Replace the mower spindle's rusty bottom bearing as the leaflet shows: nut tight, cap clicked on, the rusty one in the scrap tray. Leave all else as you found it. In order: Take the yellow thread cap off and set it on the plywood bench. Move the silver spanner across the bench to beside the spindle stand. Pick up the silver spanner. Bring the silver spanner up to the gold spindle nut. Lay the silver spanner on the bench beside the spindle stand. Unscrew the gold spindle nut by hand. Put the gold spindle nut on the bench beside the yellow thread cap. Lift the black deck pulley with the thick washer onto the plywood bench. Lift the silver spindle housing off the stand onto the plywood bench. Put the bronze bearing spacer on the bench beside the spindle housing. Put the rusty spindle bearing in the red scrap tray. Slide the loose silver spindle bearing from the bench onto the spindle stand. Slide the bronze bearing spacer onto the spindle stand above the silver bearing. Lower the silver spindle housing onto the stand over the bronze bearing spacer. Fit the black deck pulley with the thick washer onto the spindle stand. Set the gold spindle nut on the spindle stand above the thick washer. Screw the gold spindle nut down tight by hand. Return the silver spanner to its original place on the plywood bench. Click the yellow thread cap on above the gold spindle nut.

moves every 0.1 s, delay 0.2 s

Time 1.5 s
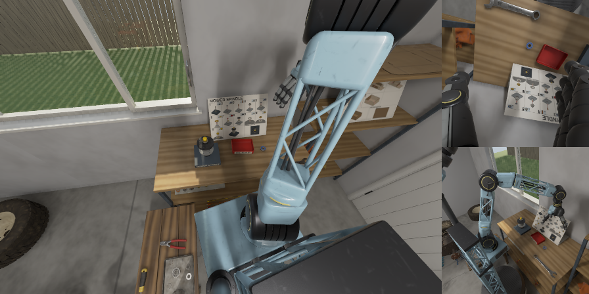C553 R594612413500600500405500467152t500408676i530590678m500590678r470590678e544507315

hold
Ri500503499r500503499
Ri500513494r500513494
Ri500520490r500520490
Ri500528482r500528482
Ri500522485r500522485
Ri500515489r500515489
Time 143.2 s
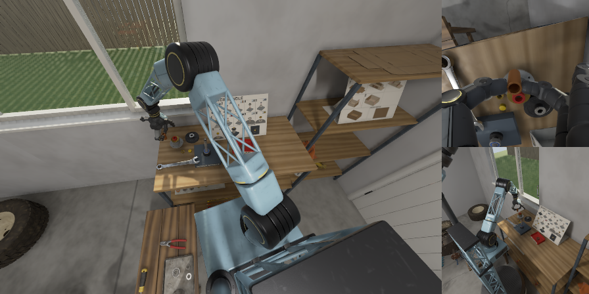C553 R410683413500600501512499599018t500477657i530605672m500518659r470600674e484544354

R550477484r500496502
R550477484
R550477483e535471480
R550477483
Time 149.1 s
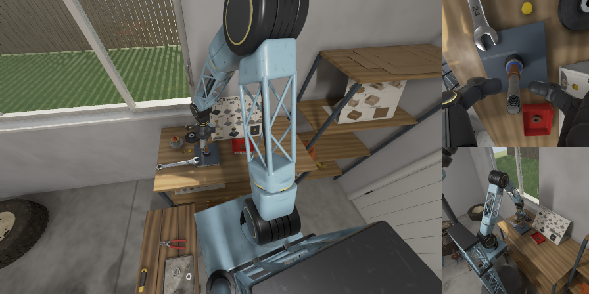C553 R477681392499600500512500599040t500467658i530624658m500531660r470624657e519518338

Rt500450512i500472516m500550510r500472516
Rt500461503i500480511r500479511
Rt500479497
Rt500491497i500496502m500505499
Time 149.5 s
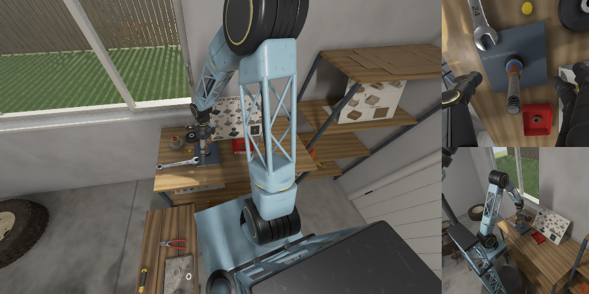C553 R477681392499600500512500599146t500416678i530595676m500585679r470595676e519518338

hold
R499500501t500500499i500497500m500499500r500497500
R493500503t500504500i500494500m500494500r500494500
R484500506t500508500i500492500m500491500r500492500
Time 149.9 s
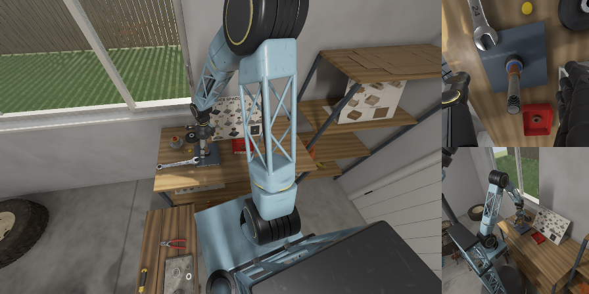C553 R476681392499600500512500599152t500408676i530590678m500590678r470590678e519519338

R473501511t500510500i500491500m500490500r500491500
R466501514t500510500i500490500m500490500r500490500
R462501516t500509500i500489500m500490500r500489500
R460501517t500507500i500489500m500490500r500489500
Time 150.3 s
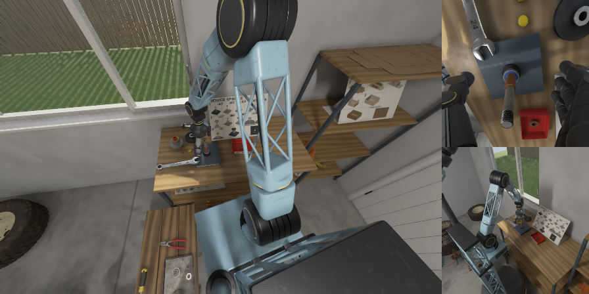C553 R469681395499600500512500599138t500417676i530580678m500579679r470580678e516520340

R459501517t500506500i500489500m500490500r500489500
R458501517t500506500i500489500m500489500r500489500
R459501517501500500500t500507500i500489500m500489500r500489500
R459501517t500508499i500489500m500489500r500489500
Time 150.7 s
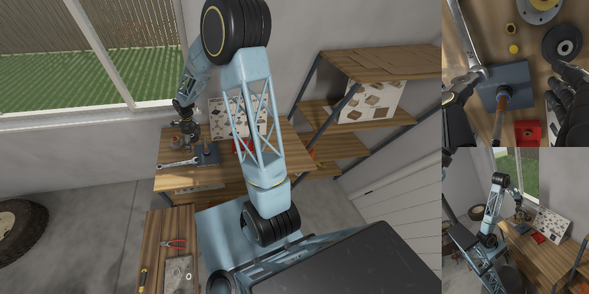C553 R450682403500600499512501599115t500427677i530565678m500565679r470565678e505528347

R459501517t500509499i500489500m500489500r500489500
R460501517t500509499i500490500m500490500r500490500
R462501515t500509500i500496500m500496500r500495500
R466500514t500510500i500496500m500496500r500497500
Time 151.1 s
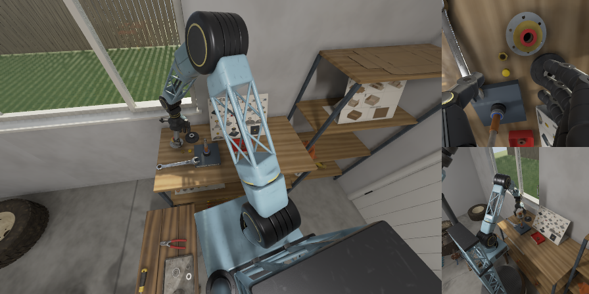C553 R433682410500600500512500599093t500436676i530552678m500552679r470552678e495535351

R473500511t500511500
R481500508500500500500t500502500r500497500
R491500504t500511499i500492499m500492499r500492499
Rt500501500i500500499m500500499r500499500
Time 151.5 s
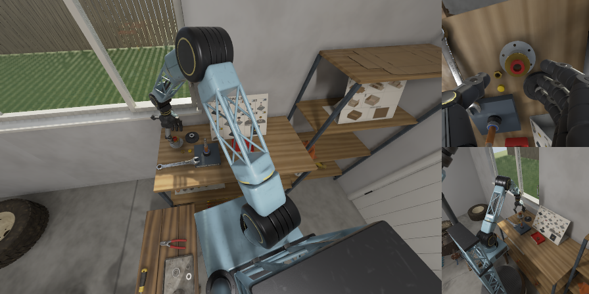C553 R422682414500600500512500599080t500445676i530549678m500549679r470550678e489540354

R500500500t500503500i500499500m500499500r500499500
Ri500504500m500504500r500504500
R500501500
R501508501r500502500
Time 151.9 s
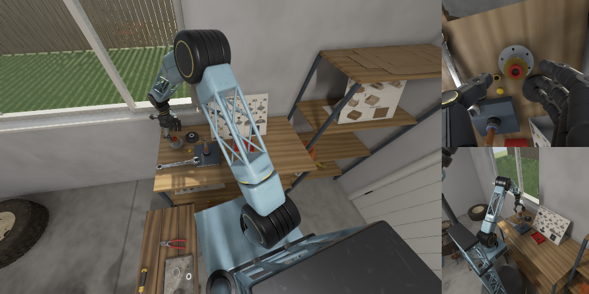C553 R420683415500600500512500599075t500449676i530547678m500547678r470547678e488542355

R502517502e499508508
R501526501e497512511
R501529500
R501526500
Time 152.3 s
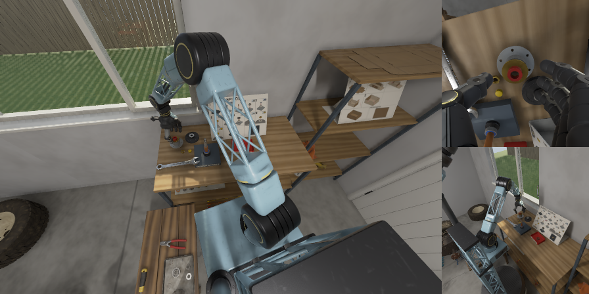C553 R421689416500600500512500599076t500449676i530549678m500549678r470549678e487545357

R500522500501500501500
R500517500
R500512499
R500506500
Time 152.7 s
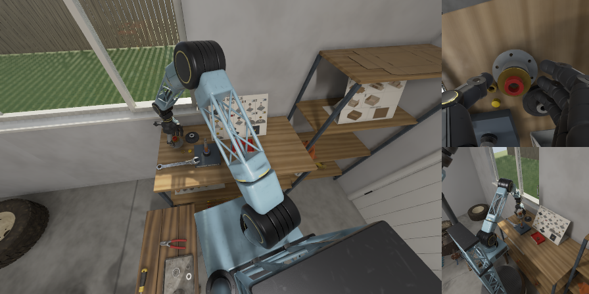C553 R421699416500600500512500599076t500449676i530549678m500549678r470549678e484550360

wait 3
Rt500502500i500498500m500498500r500498500
Rt500505500i500495500m500495500r500495500
Rt500509500i500491500m500491500r500491500
Rt500511500i500489500m500489500r500489500
